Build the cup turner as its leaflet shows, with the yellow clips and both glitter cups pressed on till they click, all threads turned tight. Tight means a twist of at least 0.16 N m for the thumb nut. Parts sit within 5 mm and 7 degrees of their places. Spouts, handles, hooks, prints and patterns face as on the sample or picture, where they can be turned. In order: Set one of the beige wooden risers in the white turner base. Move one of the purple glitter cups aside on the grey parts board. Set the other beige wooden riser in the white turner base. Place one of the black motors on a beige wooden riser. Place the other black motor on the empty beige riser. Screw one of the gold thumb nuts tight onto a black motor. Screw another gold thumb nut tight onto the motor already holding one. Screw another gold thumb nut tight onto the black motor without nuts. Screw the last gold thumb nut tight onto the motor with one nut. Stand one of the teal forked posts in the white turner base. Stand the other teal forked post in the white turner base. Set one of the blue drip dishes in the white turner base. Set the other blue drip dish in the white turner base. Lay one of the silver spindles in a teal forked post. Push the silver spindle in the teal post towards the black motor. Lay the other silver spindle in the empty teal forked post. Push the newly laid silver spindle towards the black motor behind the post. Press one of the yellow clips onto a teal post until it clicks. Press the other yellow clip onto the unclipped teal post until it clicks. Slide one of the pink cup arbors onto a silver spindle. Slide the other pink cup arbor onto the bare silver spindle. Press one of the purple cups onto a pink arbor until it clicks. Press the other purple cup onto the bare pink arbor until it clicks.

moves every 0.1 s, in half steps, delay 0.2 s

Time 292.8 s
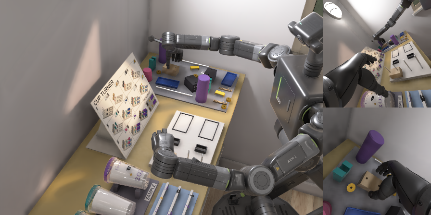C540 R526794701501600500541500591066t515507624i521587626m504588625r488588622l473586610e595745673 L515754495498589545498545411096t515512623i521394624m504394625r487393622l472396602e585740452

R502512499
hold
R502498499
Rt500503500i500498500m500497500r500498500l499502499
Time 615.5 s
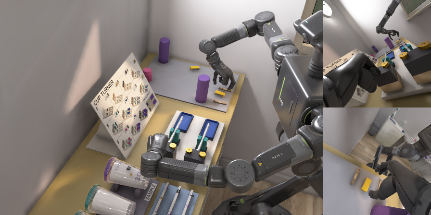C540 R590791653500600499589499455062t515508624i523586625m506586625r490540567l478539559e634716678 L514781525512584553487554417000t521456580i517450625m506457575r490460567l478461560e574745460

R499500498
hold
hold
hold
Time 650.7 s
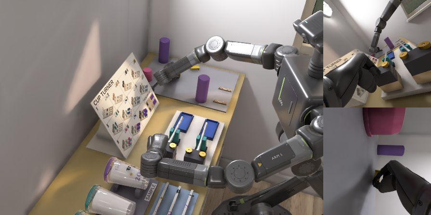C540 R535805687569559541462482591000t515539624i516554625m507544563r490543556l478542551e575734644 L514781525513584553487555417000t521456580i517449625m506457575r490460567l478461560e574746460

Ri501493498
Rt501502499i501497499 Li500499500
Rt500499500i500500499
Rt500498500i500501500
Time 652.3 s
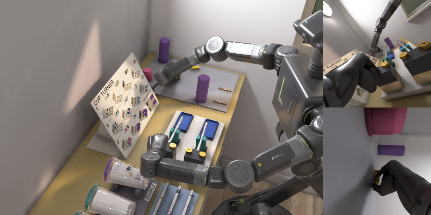C540 R535805687569559541462482591006t514531624i516561626m507544571r490541563l478539558e575734644 L514781525513584553487555417000t521456580i517449625m506457575r490460567l478461560e574746460

R494474499495498513500t499488499i499514500m500500502
R501484502492498517500t499488499i500517500m500500502r500499501
R503490503492498519500t498489500i499517500r500499501
R503492505489500520500i500511500
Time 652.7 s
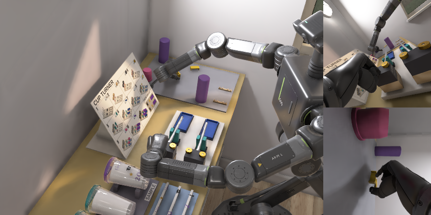C540 R533801686566564540462482591026t516517625i515572626m506544573r490541565l479539560e576730646 L514781524513584553487555417000t521456580i517449625m506457575r490460567l478461560e574746460

R503494505489498520500
R503494505490498518500t500499500
R503494503490498518500
R503492503492500519500 Li499499500
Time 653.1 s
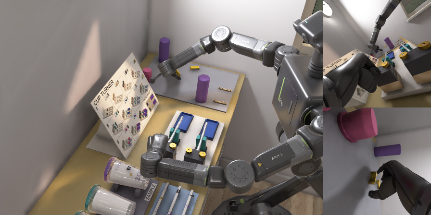C540 R534800687556575536464484592042t515507625i515585626m506544574r490540566l479539560e582726654 L514781524513584553487555417000t521456580i517449625m506457575r490460567l478461560e574746460

R505492503491500521500
R503494503489498520500
R503494503489498520500e531480526
R503494503490498518500
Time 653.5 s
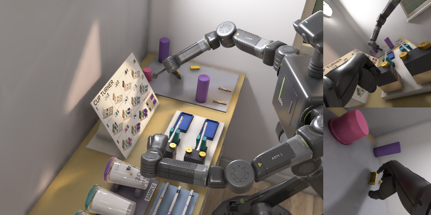C540 R534799688546583531465485592042t515508625i515585626m506544574r490540566l479539560e588723659 L514781525513584553487555417000t521456580i517449625m506457575r490460567l478461560e574746460

R503494503492498519500
R503496505492498519500
R503494505490498518500
R503494505490498518500
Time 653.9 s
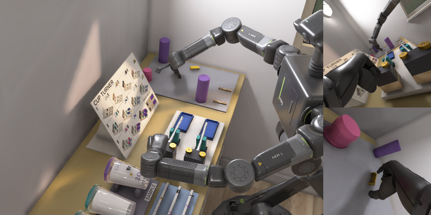C540 R534798688535590526465486593042t515508625i515585626m506544574r490540566l479539560e594720664 L514781525513584553487555417000t521456580i517449625m506457575r490460567l478461560e574745460

R505494503490498518500
R503496503491498521500
R503494503489500520500
R503494503489500520500
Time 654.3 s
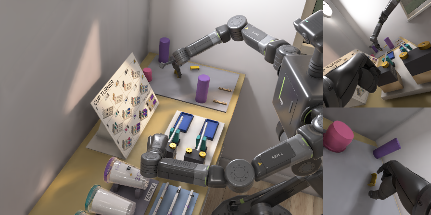C540 R535798689523595520466488593042t515508625i515585626m506544574r490540566l479539560e601719669 L514781525513584553487555417000t521456580i517449625m506457575r490460567l478461560e574745460

R503494503490498518500
R503496503492498519500
R503496505492498519500
R503496503490498518500
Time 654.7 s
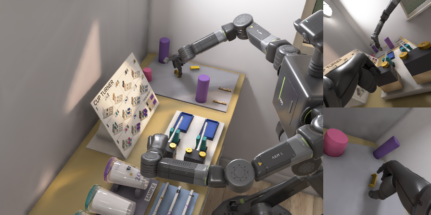C540 R535797690510599514466490594042t515508625i515585626m506544574r490540566l479539560e608718672 L514781525513584553487555417000t521456580i517449625m506457575r490460567l478461560e574745460

R503496503490498518500
R503496503490498518500
R505496505492498519500
R505496503491498521500
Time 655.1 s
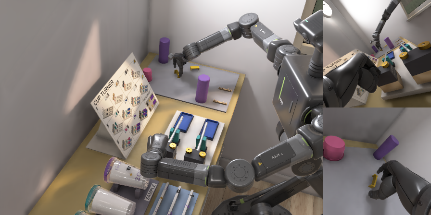C540 R535797691498600508466492594042t515508625i515585626m506544574r490540566l479539560e615718675 L514781525513584553487555417000t521456580i517449625m506457575r490460567l478461560e574745460

R503496503491498521500
R503496503489500520500
R503496505490500518500
R503496503490498518500
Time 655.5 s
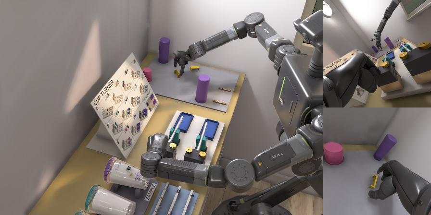C540 R536796691484599502466493594042t515508625i515585626m506544574r490540566l479539560e623718677 L515781525513584553487555417000t521456580i517449625m506457575r490460567l478461560e574745460

R501496502490498518500
R503498505490498518500
R503498505492498519500
R503498505491498521500
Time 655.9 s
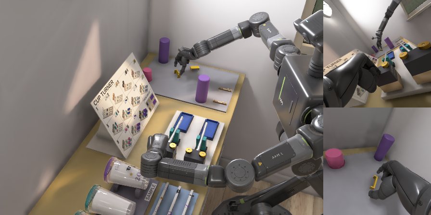C540 R536795692472596494466496594042t515508625i515585626m506544574r490540566l479539560e629717678 L515781525512584553487555417000t521456580i517449625m506457575r490460567l478461560e574745460

R502496500489498520500
R503498503490498518500
R503498503492498519500
R503498505492498519500
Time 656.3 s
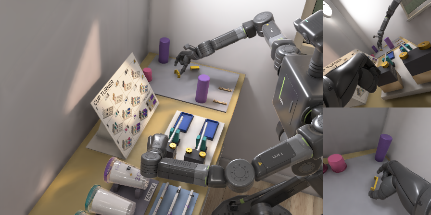C540 R536795693460591488465497594042t515508625i515585626m506544574r490540566l479539560e634717678 L515781525512584553487555417000t521456580i517449625m506457575r490460567l478461560e574745460

R501498502490498518500e520504501
R501498504490500518500
R501498504489500520500
R501496504492498519500
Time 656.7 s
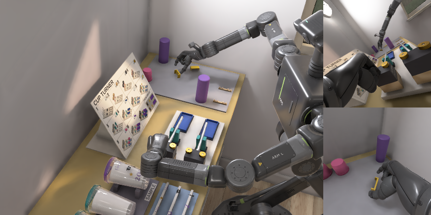C540 R537794693450585482464499593042t515508625i515585626m506544574r490540566l479539560e638717679 L515781525512584553487555417000t521456580i517449625m506457575r490460567l478461560e574745460

R501498502492498517500
R500498500
hold
hold
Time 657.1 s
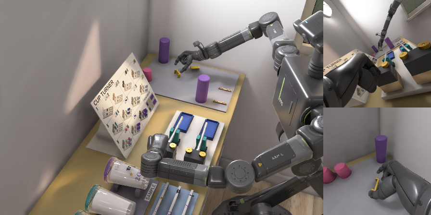C540 R537794694440577477464500593042t515508625i515585626m506544574r490540566l479539560e641717679 L515781525512584553487554417000t521456580i517449625m506457575r490460567l478461560e574746460

R498500500500500500500
hold
hold
hold
R497510497
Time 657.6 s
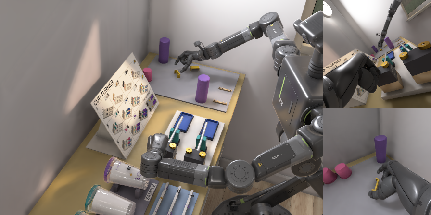C540 R537794694440576476464500593042t515508625i515585626m506544574r490540566l479539560e642717679 L515781525512584553487554417000t521456580i517449625m506457575r490460567l478461560e574746460

R497524497
R496538499500498500500
R496544499
R496542499500498500500
R494534499
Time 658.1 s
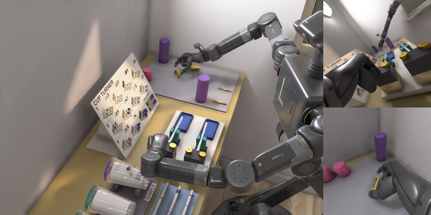C540 R537798694440576476463500593042t515508625i515585626m506544574r490540566l479539560e639718679 L515781525512584553487554417000t521456580i517449625m506457575r490460567l478461560e574746460

R496520499
hold
hold
Rt500501500i500498500 Li500499500
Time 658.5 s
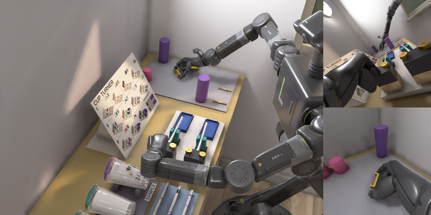C540 R537805694440576475462500593042t515508625i515585626m506544574r490540566l479539560e634719678 L515781525512584553487554417000t521456580i517449625m506457575r490460567l478461560e574746460

Rt500507500i500493500
Rt500510500i500489500
Rt500510500i500495500
Rt500502500i500495500
Rt500503499i501492499
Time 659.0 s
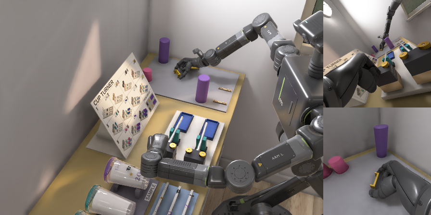C540 R537805694440576476463500593034t515513625i515579626m506544574r490540566l479539560e634719678 L515781525512584553487554417000t521456580i517449625m506457575r490460567l478461560e574746460

Rt501519496i502476494m500500498r500501498l500500498
Rt503536489i505464487m500500497r500500497
Rt504539488i505464487m500500497l501500497
Rt503536489i503466488m500500497r500500497
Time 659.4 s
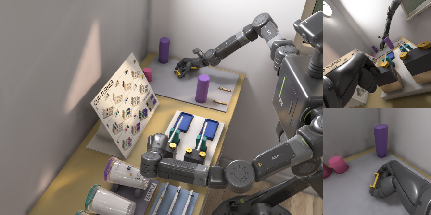C540 R537805694440576476463500593029t515515624i515574625m506544574r490540565l479539559e634719678 L515781525512584553487555417000t521456580i517449625m506457575r490460567l478461560e574746460

Rt504532491i500468489m500500497r500500497l501501497
Rt503527494i505473493m500500497
Rt501519496i503481496m500500497r500500497l500500498
Rt500510499i502489499m500500497l500500498
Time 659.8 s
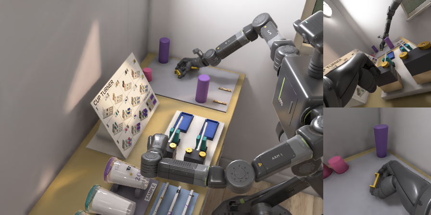C540 R537805694440576476463500593027t515516624i514574625m506544570r490540562l479539556e634719678 L515781525512584553487555417000t521456580i517449625m506457575r490460567l478461560e574746460

R498488500t499503500i500495500m500500497r500501497l500500498
R499468498i501495500l500501498
R496456499506498493500r500502500l500501500
R494462499512496482500t500506499m500500501
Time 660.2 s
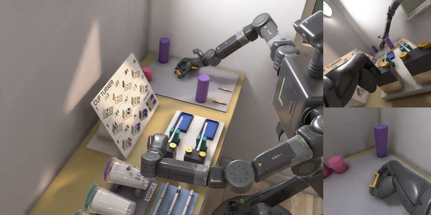C540 R537804694440576476463500593029t516515624i514574626m506544566r490540559l479540553e634719678 L515781525512584553487555417000t521456580i517449625m506457575r490460567l478461560e574746460

R490478498517494469500t501508499i501494499m500500502r500501502
R491492496521494464500t501511499i501491499m500500501r499500500
R491498494521494462500t501513498i502488497m500501499r500500499l500500499
R493500494521494464500t501516498i502485497m500501498r500501498l500501498
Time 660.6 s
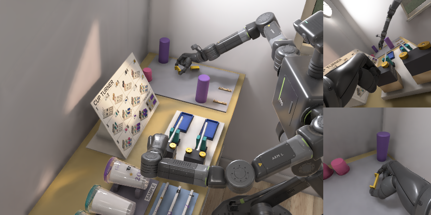C540 R536798695448583480461498592029t515515624i515575626m506544566r490542559l478541553e637718679 L515781525512584553487554417000t521456580i517449625m506457575r490460567l478461560e574746460

R491500494521494464500t501515498m500501497r500501498
R491500496521494464500t501518497i501483496
R491500496521494462500t501519497i501482496r500500499
R491500496521494462500
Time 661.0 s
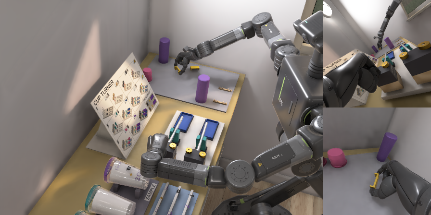C540 R536798694470595490457496590029t515515624i516574625m506545564r490543557l478542552e631718678 L515781525512584553487555417000t521456580i517449625m506457575r490460567l478461560e574746460

R491500494523494464500t501518497i502483496e443498491
R491502494523494464500t501517498i503484497
R489500495523494464500t501516498
R491504496521496464500t501515498i502485497
